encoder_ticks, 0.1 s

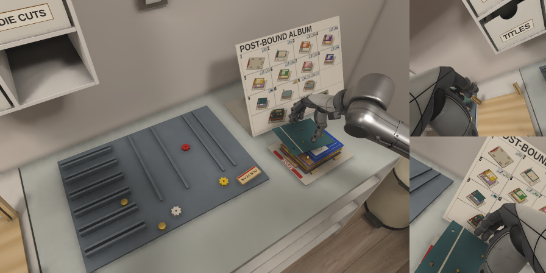R joints -25 37 12 130 22 -71 40, 385 -522 876, 7 8 -99, 87 -48 2, 71, tips 11 7 134, 25 95 136, 7 95 135, -11 95 132. L joints 64 64 -48 117 58 -85 63, 673 250 1166, 0 0 -100, -100 0 0, 104, tips 9 10 133, 25 -112 135, 7 -113 135, -11 -113 131. Torso joints 788. Base. Camera 280 118 1473, 40 -54 -74, -81 -59 0
1763,2464,2187,3530,2297,1242,2506,71,11,7,134,25,95,136,7,95,135,-11,95,132,2780,2774,1500,3379,2713,1076,2763,104,9,10,133,25,-112,135,7,-113,135,-11,-113,131,788,0,0,2048

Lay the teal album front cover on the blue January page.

1763,2463,2186,3530,2296,1242,2506,89,9,-3,134,25,105,136,7,105,135,-11,106,132,2780,2774,1500,3379,2713,1076,2763,104,9,10,133,25,-112,135,7,-113,135,-11,-113,131,788,0,0,2048
